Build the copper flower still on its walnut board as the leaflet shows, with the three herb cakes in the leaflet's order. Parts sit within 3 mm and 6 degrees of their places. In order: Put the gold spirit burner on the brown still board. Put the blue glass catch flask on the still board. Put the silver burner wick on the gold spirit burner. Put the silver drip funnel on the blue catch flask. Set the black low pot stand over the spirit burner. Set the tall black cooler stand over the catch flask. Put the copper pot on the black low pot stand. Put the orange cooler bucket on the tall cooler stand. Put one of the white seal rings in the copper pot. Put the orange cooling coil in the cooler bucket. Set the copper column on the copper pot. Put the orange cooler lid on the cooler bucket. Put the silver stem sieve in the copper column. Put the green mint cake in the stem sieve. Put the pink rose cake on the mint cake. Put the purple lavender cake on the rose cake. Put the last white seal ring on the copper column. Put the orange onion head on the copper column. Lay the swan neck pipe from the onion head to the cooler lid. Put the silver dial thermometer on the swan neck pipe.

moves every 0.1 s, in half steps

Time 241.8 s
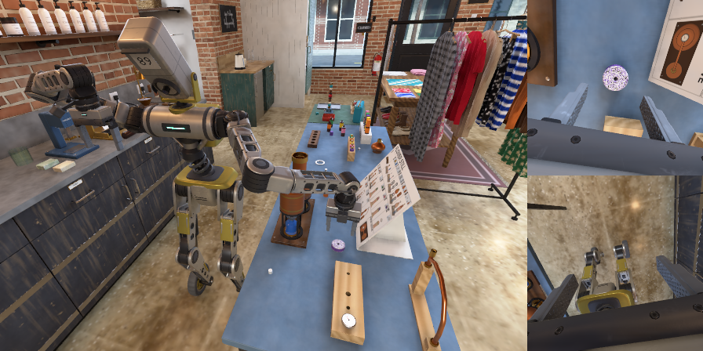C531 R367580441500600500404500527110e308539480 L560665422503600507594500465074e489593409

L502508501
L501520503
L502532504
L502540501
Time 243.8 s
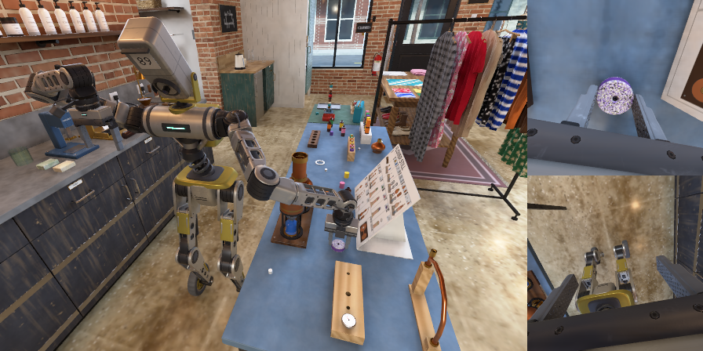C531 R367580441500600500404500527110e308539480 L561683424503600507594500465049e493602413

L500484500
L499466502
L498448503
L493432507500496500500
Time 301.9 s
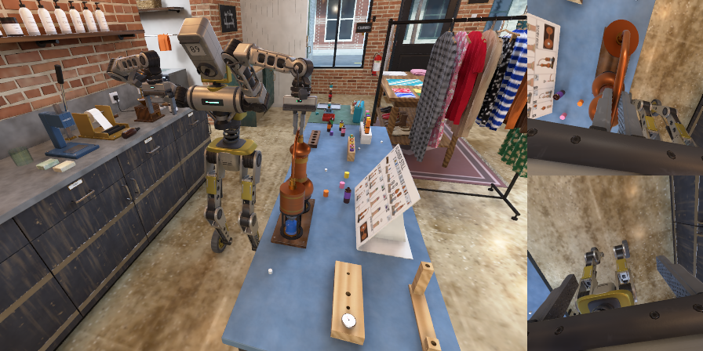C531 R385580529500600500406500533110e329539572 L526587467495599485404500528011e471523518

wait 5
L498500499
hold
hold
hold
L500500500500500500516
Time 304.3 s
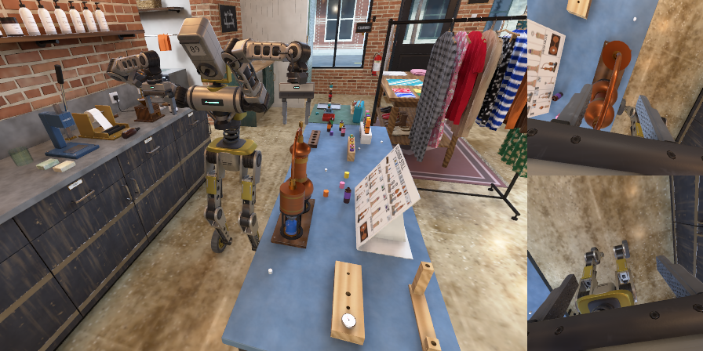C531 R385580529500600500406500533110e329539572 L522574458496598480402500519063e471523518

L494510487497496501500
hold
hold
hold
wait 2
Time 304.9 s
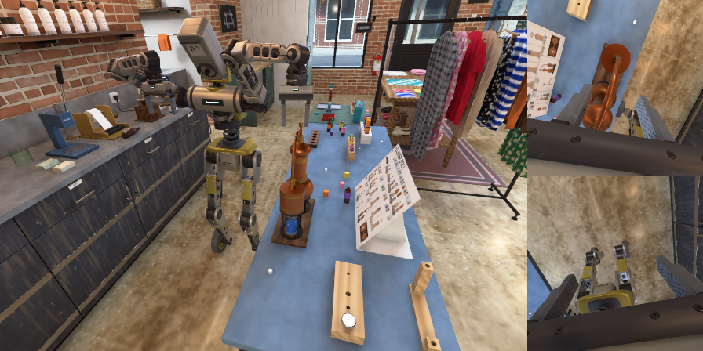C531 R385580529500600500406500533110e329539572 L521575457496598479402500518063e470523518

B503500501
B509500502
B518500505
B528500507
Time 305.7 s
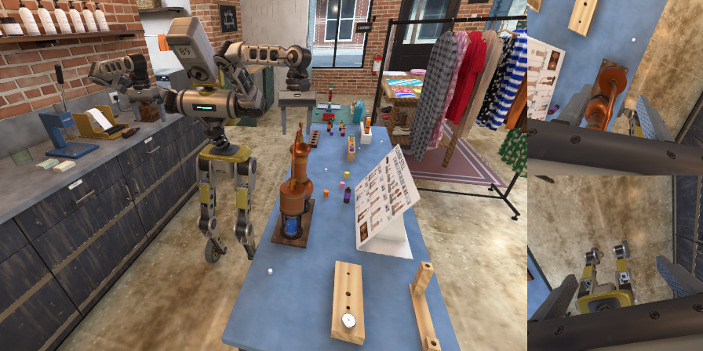C531 R381580501500600500404500528110e323539546 L520575436497598479401500513063e467523497

B562501516
B565501517
B566501518
B567501518
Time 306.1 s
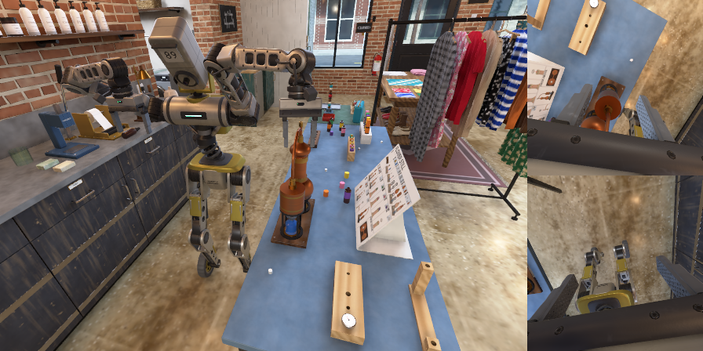C531 R377580470500600500403500523110e317539512 L519575413498598479400500508063e463523471

B566501517
L500500500 B564501517
B560501516
B555501515
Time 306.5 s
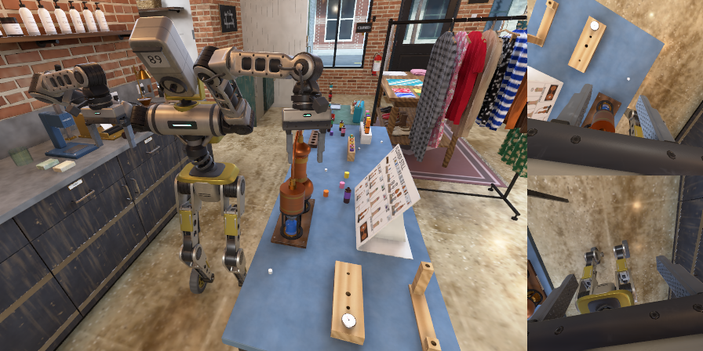C531 R375580440500600500402500518110e313539478 L520575390499598479400500502063e460523445

B549501513
B542500511
B534500509
B525500507
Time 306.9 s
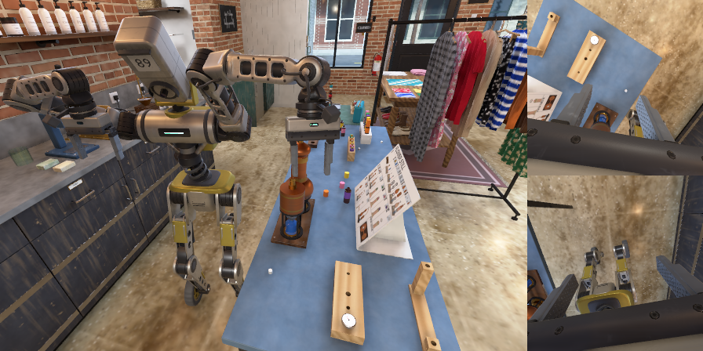C531 R374580421500600500401500515110e311539455 L521575376500598479400500499063e460523427

B516500504
B507500502
hold
hold
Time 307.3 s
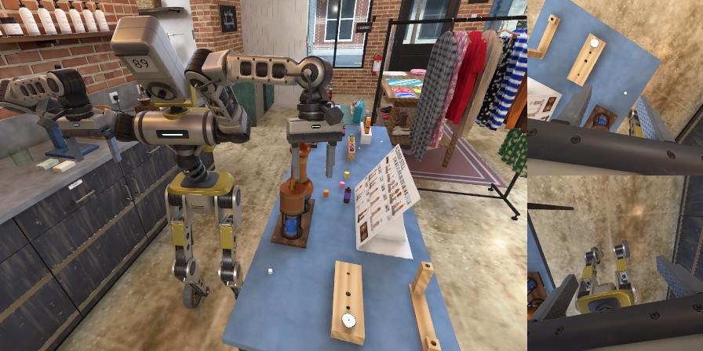C531 R374580419500600500401500514110e311539450 L521575374500598479400500499063e460523424

hold
hold
L504516493
L512532489500498500500
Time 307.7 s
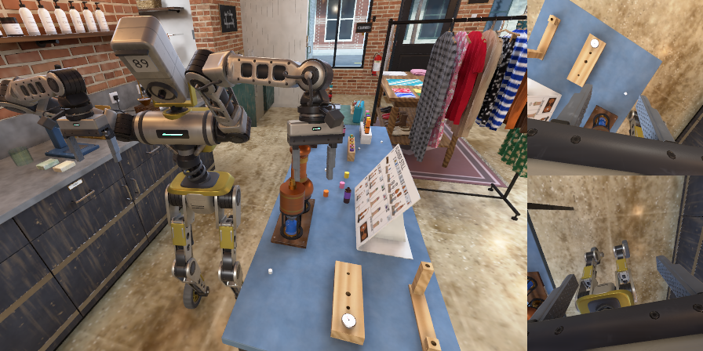C531 R374580419500600500401500514110e311539451 L522577373500598479400500498063e460524423

L518546483
L520558480498498499500
L526572474
L530584472498496499500
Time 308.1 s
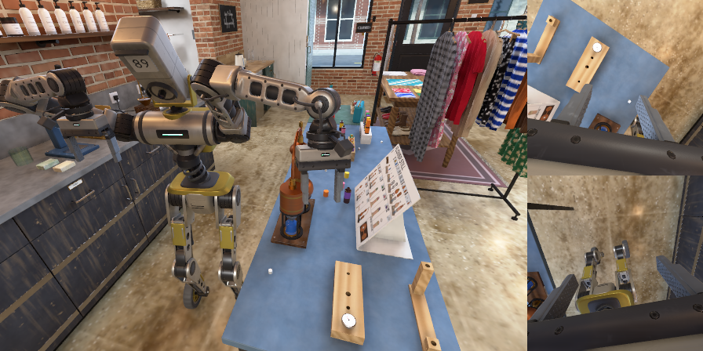C531 R374580419500600500401500514110e311539450 L527591368501598478400500497063e464528418

L532592468497496501500
L531592467497496501500
L532592468498496499500
L532592468498496499500
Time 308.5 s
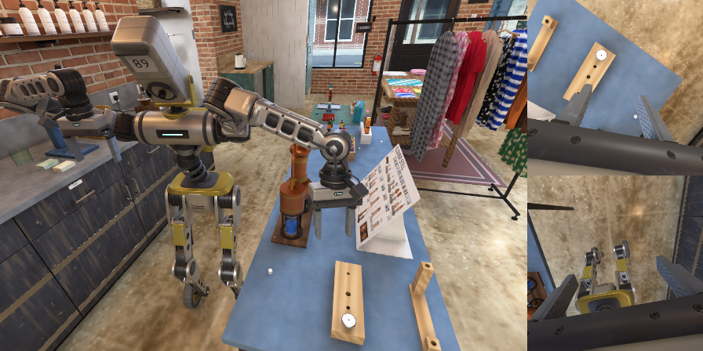C531 R374580419500600500401500514110e311539450 L534612361501597477400500493063e472538409

L532592468497496501500
L531592470496496500500
L531592470
L528592471498498499500
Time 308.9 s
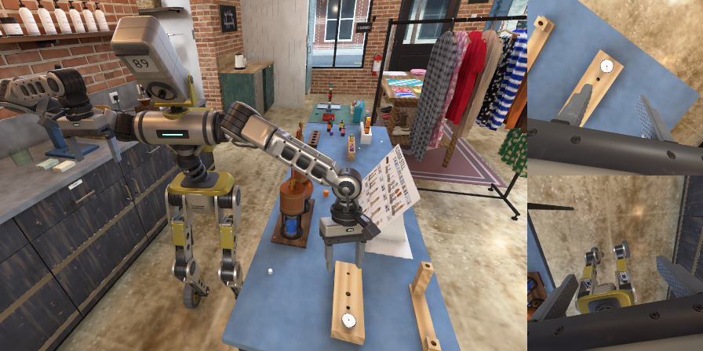C531 R374580419500600500401500514110e311539450 L541633355502597476400500491063e481551403

L527592472498496499500
L525590473
L519578479498498499500
L514564485
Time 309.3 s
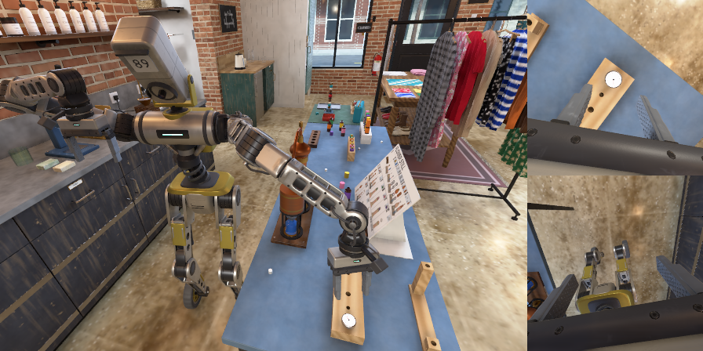C531 R374580418500600500401500514110e311539450 L546651350503597475401500489063e489567400

L508544491497498501500
L505528496
L499514497
L500504500
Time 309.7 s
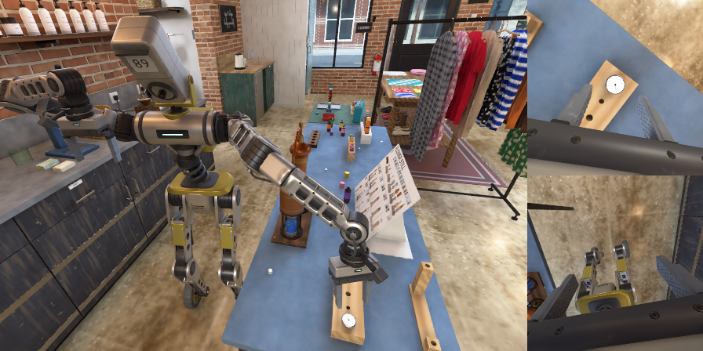C531 R374580419500600500401500514110e311539450 L547657349503597474401500488063e492572400

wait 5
L499500502
hold
L500500500
hold
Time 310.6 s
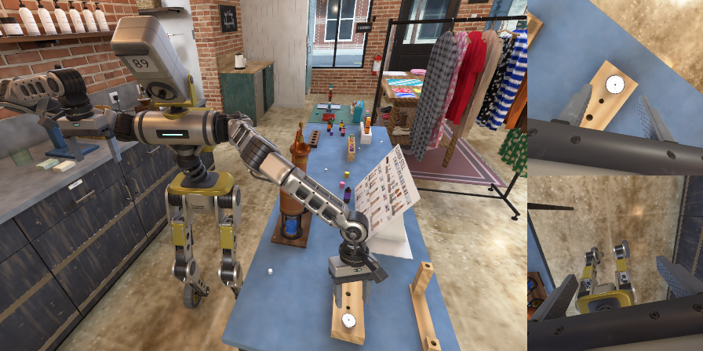C531 R374580419500600500401500514110e311539450 L547657349503597474401500488063e492572400

L502502501
L499510502
L499520502501500498500
L497530501
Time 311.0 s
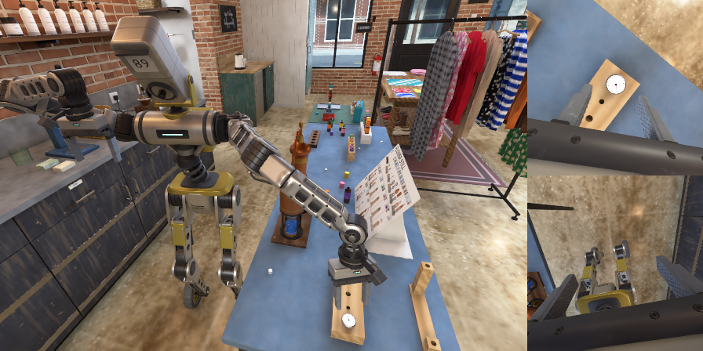C531 R374580419500600500401500514110e311539450 L547660349503597475401500488063e492573400

L497540498
L498546496e501542498
L500548496e500554500
L500542493e503550502
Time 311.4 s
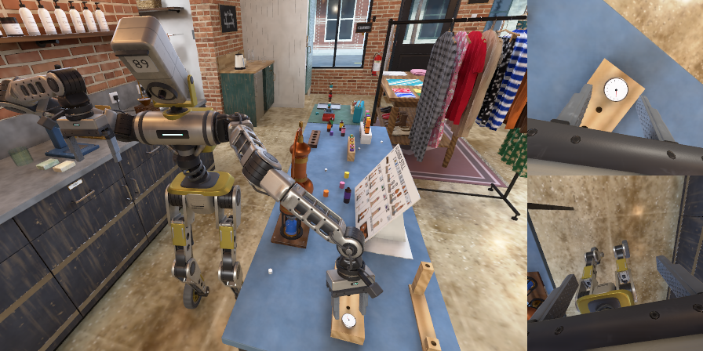C531 R374580418500600500401500514110e311539450 L546670348503597475401500488063e492583399

L500534493
L500524496
L499516494
hold
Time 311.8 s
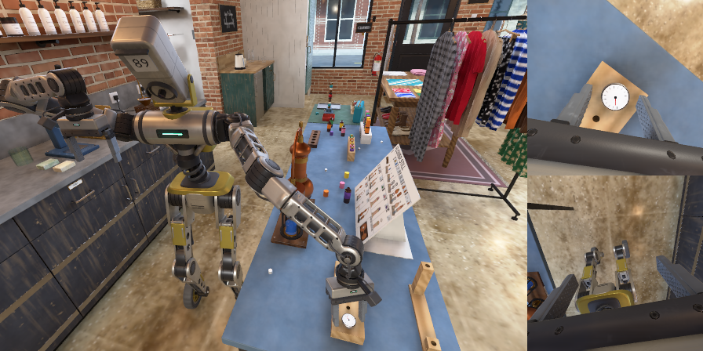C531 R374580419500600500401500514110e311539450 L546675347503597475401500488063e494589400

hold
hold
L500500500500500500460
L500500500500500500460
L500500500500500500460
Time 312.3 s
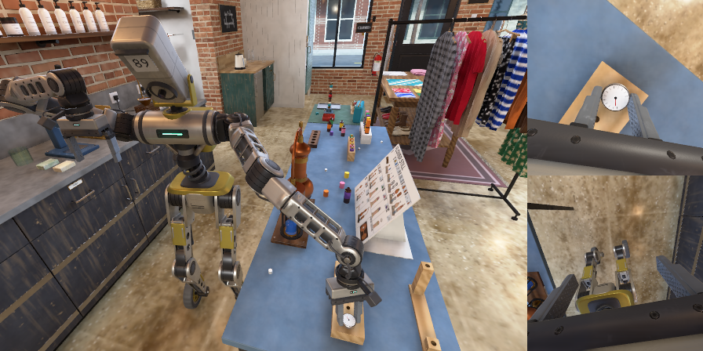C531 R374580419500600500401500514110e311539450 L546675347503597475401500488037e494589401

L500500500500500500490
L500500500500500500490
L500500500500500500490
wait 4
L500486500
L500468500
L500454500
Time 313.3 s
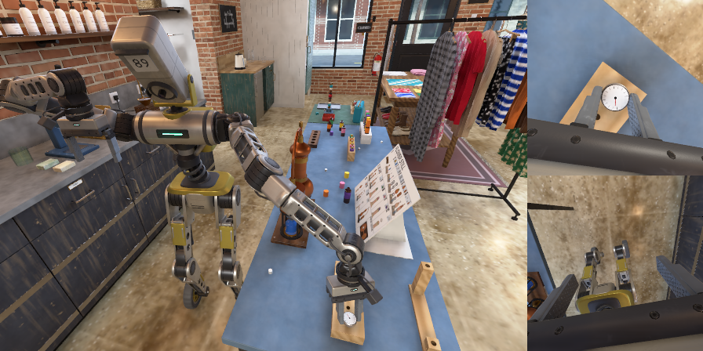C531 R374580418500600500401500514110e311539450 L546671347503597475401500488037e493586400

L502450504
L512460529
L521472559
L527474580
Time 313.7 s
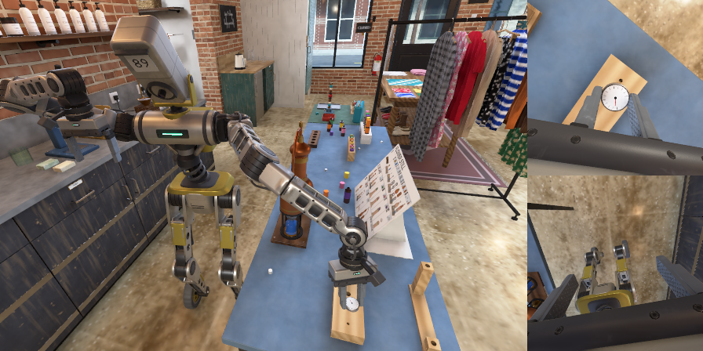C531 R374580418500600500401500514110e311539450 L549663354504597474401500488037e491577399

L530470591
L532470594
L531468596
L528468597
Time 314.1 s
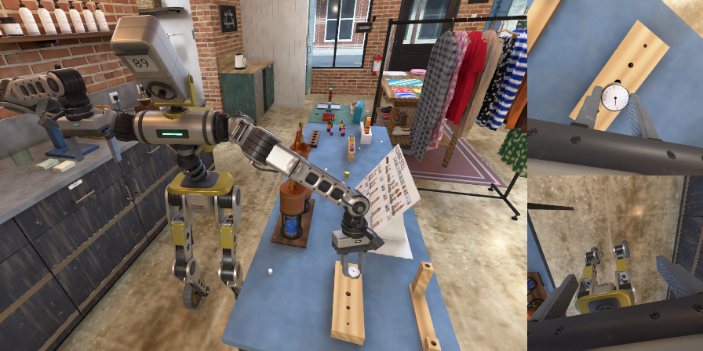C531 R374580418500600500401500514110e311539450 L556656374504597474401501488037e493565401

L526466596
L526464596
L525462595
L523462593
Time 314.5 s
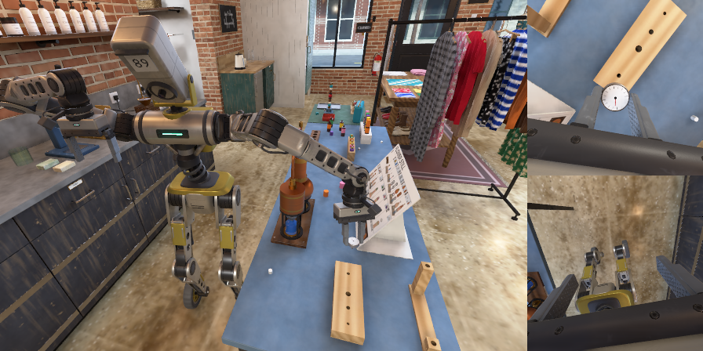C531 R374580419500600500401500514110e311539450 L561648396504597474401500488037e499556406

L520460594
L517458595
L516456594
L514456592500498500500
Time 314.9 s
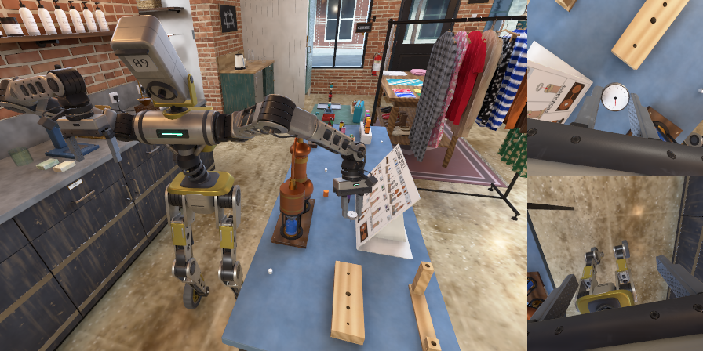C531 R374580419500600500401500514110e311539450 L565638417504597474401500488037e504548411

L511454593
L510452592
L508448591
L503446590
